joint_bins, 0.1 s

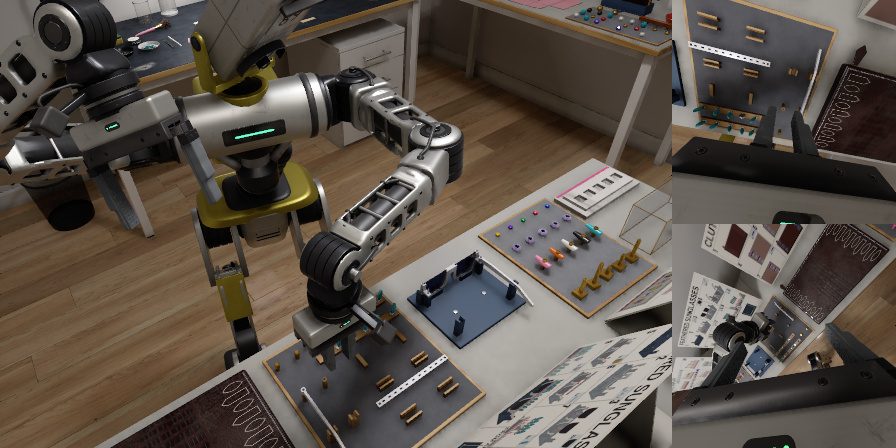R joints 123 41 -72 95 -75 103 -93, 431 -152 432, 40 18 -90, -36 -87 -34, 110. L joints 96 9 -92 67 96 -91 74, 514 18 145, -1 0 -100, 28 -96 0, 23. Torso joints 343. Base. Camera 935 -95 799, -72 21 -66, 32 94 -5

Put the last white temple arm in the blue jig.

128 128 128 128 128 128 128 255 126 119 128 116 127 129 125 53 128 128 128 128
